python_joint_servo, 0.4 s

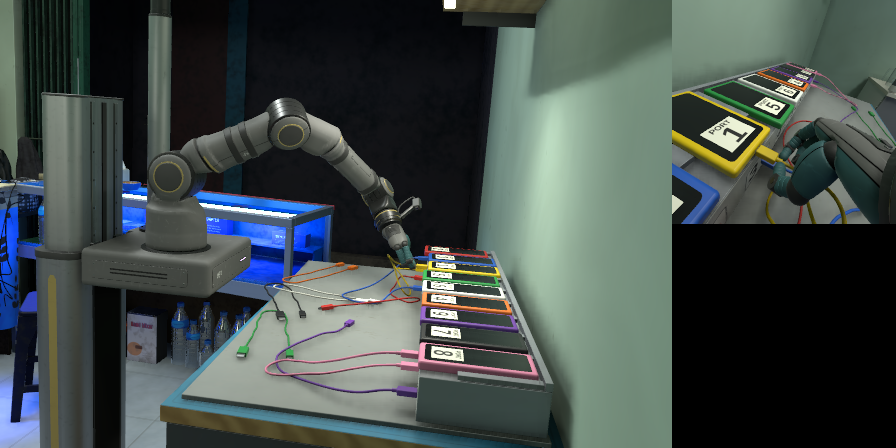R joints -3 56 39 83 96 -78 -9, 577 132 921, 50 1 -87, 1 -100 0, 0, tips 15 30 91, 16 46 92, 6 36 62. Torso joints 587. Base. Camera 618 -1252 1250, -16 97 -17, 98 17 6
arm.servo_j([-0.053, 0.980, 0.685, 1.443, 1.673, -1.365, -0.161])
arm.gripper.move(0.000)
arm.move_thumb(0.015, 0.030, 0.091)
arm.move_index(0.016, 0.046, 0.092)
arm.move_middle(0.006, 0.036, 0.062)
torso.move(0.587)
base.move(0.000, 0.000, 0.000)

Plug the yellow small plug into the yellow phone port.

arm.servo_j([-0.063, 0.997, 0.681, 1.406, 1.675, -1.373, -0.176])
arm.gripper.move(0.001)
arm.move_thumb(0.016, 0.044, 0.083)
arm.move_index(0.018, 0.032, 0.083)
arm.move_middle(0.006, 0.036, 0.059)
